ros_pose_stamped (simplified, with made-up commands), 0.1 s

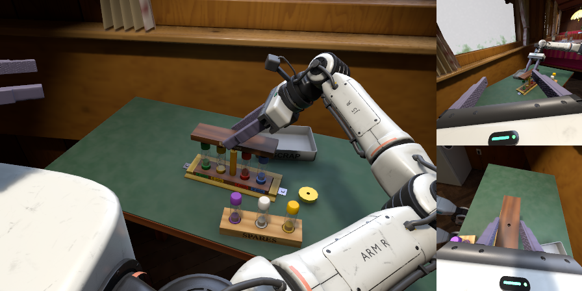R 553 -197 140, 11 68 -73, 99 -16 0, 56. L 423 177 313, 65 -75 -13, -75 -66 2, 128. Base. Camera -40 -273 563, 78 15 -60, 19 -98 0
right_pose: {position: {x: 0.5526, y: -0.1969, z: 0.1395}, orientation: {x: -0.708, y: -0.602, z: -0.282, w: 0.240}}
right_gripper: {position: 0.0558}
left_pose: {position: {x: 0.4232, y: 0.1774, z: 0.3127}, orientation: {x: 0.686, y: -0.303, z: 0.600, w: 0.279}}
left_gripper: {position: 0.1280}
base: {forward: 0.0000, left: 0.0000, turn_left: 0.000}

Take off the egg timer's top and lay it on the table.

right_pose: {position: {x: 0.5440, y: -0.1831, z: 0.1555}, orientation: {x: -0.706, y: -0.602, z: -0.283, w: 0.242}}
right_gripper: {position: 0.0466}
base: {forward: -0.0001, left: 0.0000, turn_left: 0.000}
